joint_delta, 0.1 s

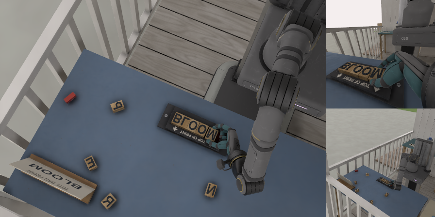R joints 2 59 10 93 141 -90 48, 356 -105 38, -7 -77 -64, -100 1 10, 25, tips 13 11 105, 13 59 105, 6 38 53. Torso joints 566. Base. Camera 719 -105 1301, -28 -14 -95, -42 91 -1

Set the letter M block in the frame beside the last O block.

R502467500552492563548485t500511499i501488497m500500500
